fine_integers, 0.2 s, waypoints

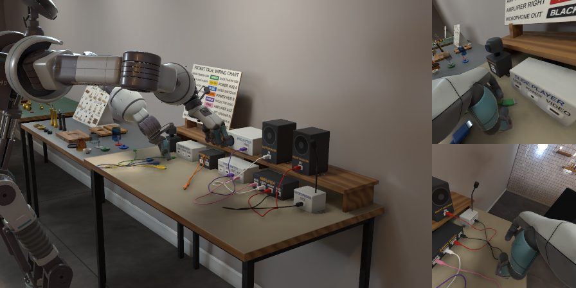R 578 -513 1037, 25 0 -97, -1 -100 0, 20, tips 24 30 133, 25 86 135, 9 54 93. L 754 148 799, 33 -15 -93, -42 -91 0, 15, tips 25 -34 133, 26 -83 135, 9 -54 93. Base. Camera -582 -2102 1571, 57 78 -26, 81 -59 0
57831,-51312,103697,31129,-142,4021,2020,2405,2978,13336,2525,8647,13526,884,5430,9256,75400,14823,79890,29401,-6507,5541,1477,2482,-3354,13307,2560,-8297,13499,880,-5445,9320,0,0,0

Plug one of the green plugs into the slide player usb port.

57876,-51314,103669,31130,-140,4015,2012,2391,2972,13336,2524,8641,13530,886,5419,9194,75412,14834,79865,29429,-6496,5545,1902,2336,-3009,13472,2574,-8349,13497,881,-5448,9334,-1,-11,-1
